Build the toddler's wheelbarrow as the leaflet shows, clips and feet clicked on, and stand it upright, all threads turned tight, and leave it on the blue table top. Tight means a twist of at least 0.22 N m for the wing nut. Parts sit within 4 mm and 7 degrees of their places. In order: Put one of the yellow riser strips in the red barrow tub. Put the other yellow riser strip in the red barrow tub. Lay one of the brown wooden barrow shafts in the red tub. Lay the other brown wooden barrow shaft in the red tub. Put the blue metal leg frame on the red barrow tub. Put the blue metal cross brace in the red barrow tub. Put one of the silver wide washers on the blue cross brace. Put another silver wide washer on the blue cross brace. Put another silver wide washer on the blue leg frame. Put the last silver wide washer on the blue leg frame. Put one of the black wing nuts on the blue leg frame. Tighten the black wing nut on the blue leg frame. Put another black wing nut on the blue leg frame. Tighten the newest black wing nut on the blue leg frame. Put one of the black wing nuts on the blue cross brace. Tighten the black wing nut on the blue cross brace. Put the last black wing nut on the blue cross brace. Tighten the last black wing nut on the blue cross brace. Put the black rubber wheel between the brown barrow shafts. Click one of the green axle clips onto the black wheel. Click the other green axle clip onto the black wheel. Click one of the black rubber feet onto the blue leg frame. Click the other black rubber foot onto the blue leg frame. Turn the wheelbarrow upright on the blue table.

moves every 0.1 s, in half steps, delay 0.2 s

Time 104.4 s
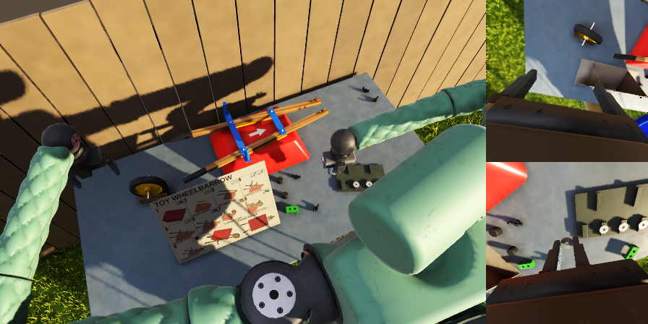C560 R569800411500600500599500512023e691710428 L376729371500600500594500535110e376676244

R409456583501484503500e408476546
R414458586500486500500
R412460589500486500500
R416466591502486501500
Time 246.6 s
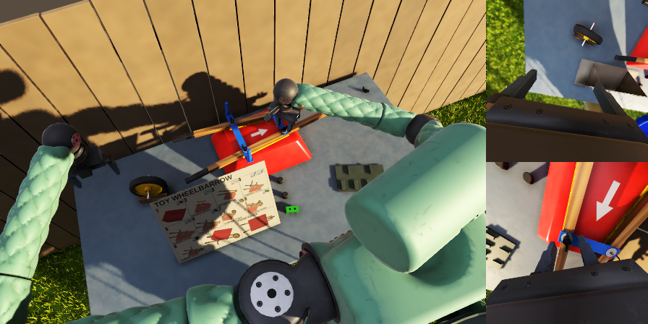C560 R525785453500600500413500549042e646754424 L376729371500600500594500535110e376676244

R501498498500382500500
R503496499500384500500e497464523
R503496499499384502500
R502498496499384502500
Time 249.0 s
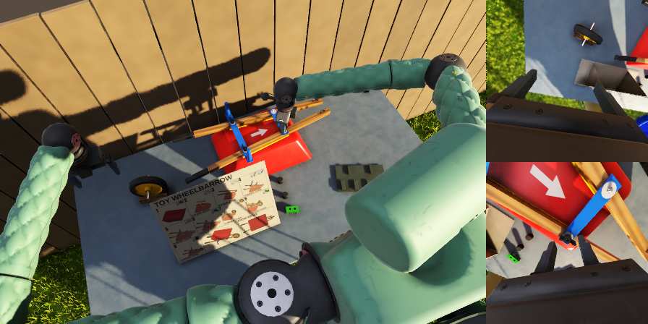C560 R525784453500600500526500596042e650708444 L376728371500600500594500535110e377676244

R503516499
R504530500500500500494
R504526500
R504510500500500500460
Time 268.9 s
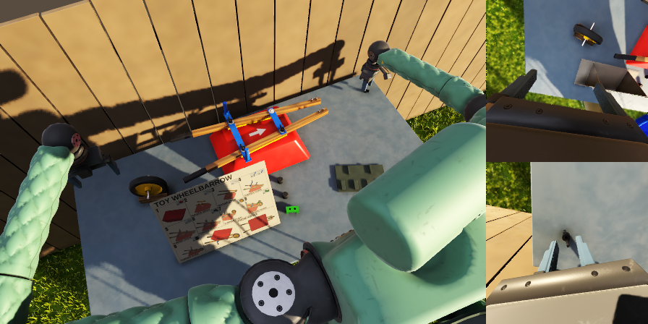C560 R628820532500600500429500429034e685732422 L376728371500600500594500535110e377676244

R504522497
R504512497
hold
hold
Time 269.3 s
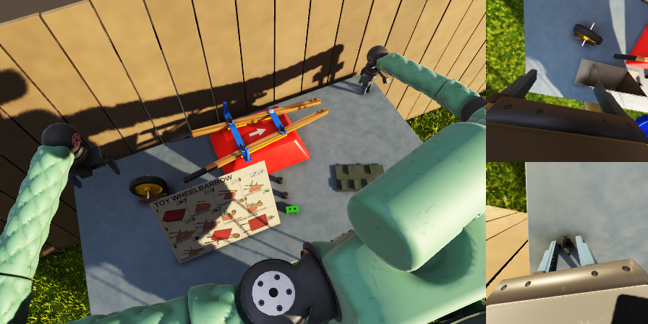C560 R629826531500600500430500429034e683735422 L376729371500600500594500535110e377676244

R501496498500500500466
hold
hold
hold
hold
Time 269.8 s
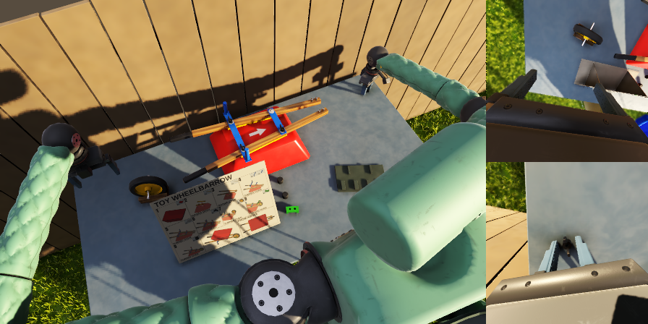C560 R629826531500600500430500429021e683735422 L376728371500600500594500535110e377676244

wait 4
R503498499
hold
hold
R504498497
hold
hold
R501482498
R498462499500498500500
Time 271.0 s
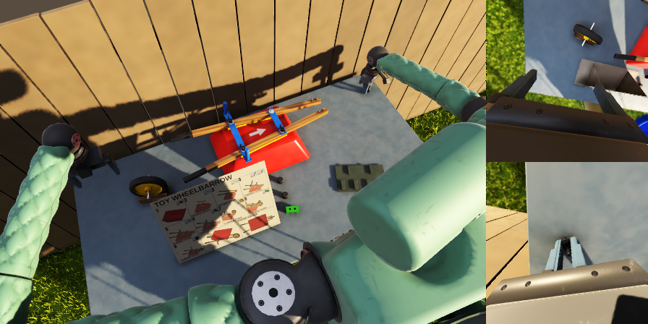C560 R629826531500600500430500429016e683735422 L376729371500600500594500535110e377676244

R482434500500488500500
R461416497500474500500
R433426494500454500500
R411448494500440500500
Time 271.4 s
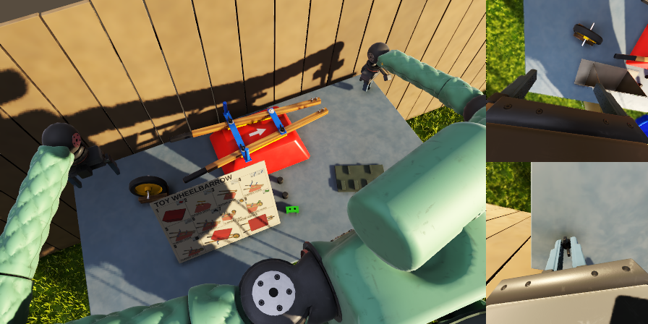C560 R627819531500600500432500426016e685732422 L376728371500600500594500535110e377676244

R401468491500434500500
R399468490499432502500
R406470485499432502500
R404470481499432502500
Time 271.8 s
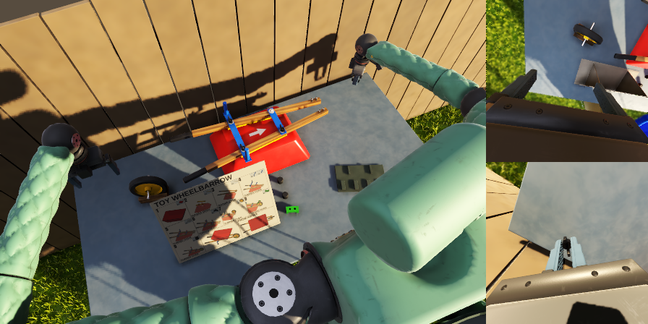C560 R610807530500600500467500406016e680728427 L376728371500600500594500535110e377676244

R407470478500432500500
R409470475500434500500
R411470471500434500500
R410470469499432502500
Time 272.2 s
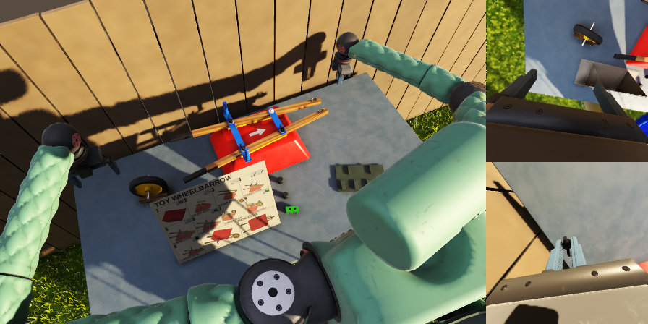C560 R589801527500600500516500401016e672727431 L376728371500600500594500535110e377676244

R414470466499432502500
R414470462500432500500
R418472459500434500500
R417470456499434502500
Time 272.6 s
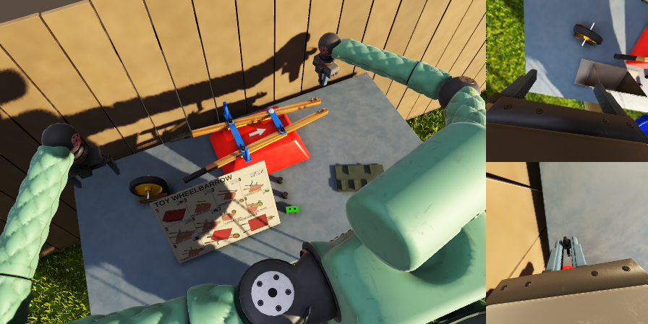C560 R570795520500600500562500421016e664724435 L376729371500600500594500535110e377676244

R415468451499432502500
R419470448500432500500e445500514
R420470446500434500500
R422472443500434500500
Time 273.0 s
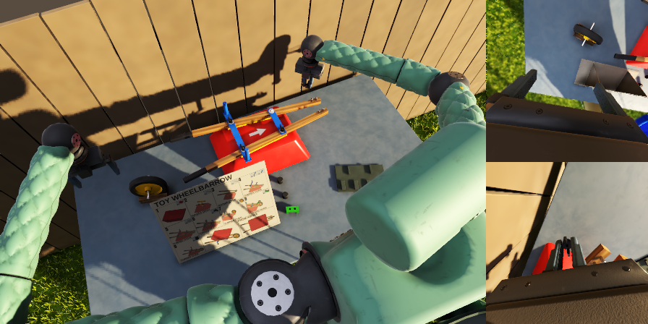C560 R552790511500600500592500460016e656722439 L376729371500600500594500535110e377676244

R420470437499432502500
R425470436499432502500
R425468431500432500500
R428470431500434500500
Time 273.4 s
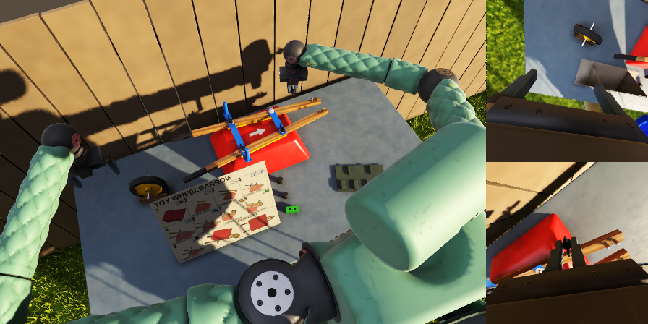C560 R534784499500600500600500509016e648720441 L376729371500600500594500535110e377676244

R430474431499436502500
R439484436499442502500
R465504459500464500500
R487520482
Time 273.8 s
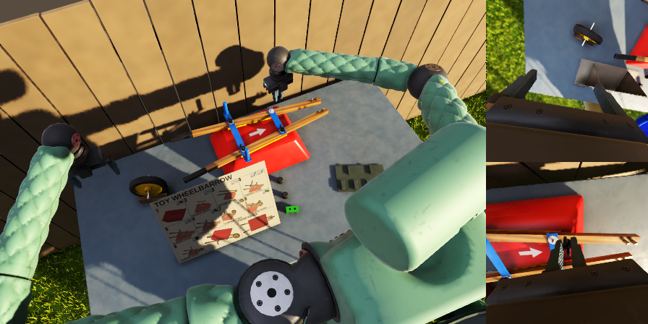C560 R519778485500600500584500555016e639717444 L376729371500600500594500535110e377676244

R502518496
R503506499
hold
hold
